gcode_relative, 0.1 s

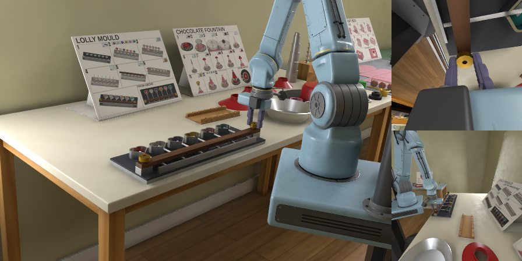R 272 -230 845, 0 1 -100, 88 -47 -1, 27. Base. Camera 145 1149 1303, 22 -91 -34, -96 -26 7

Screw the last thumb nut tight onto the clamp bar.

G91 G1 X2.3 Y1.3 Z0.0 A0.0 B0.0 C-11.8 S21.2
